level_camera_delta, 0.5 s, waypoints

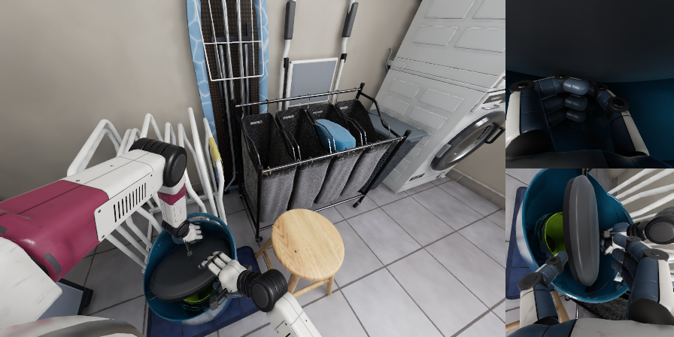R -134 637 178, -75 59 31, -33 -73 60, 69, tips 0 -44 145, 23 43 147, 0 43 147, -23 43 147. L -299 788 362, -9 98 20, -91 0 -41, 0, tips 0 -2 144, 23 -11 108, 0 -11 108, -23 -11 109. Camera 1128, 0 67 74, 100 0 0

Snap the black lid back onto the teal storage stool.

R466525515500501500501t500500500i500500500m500501500r500500500 L501501499500500500500t500503502i500500500m500500500r500500500
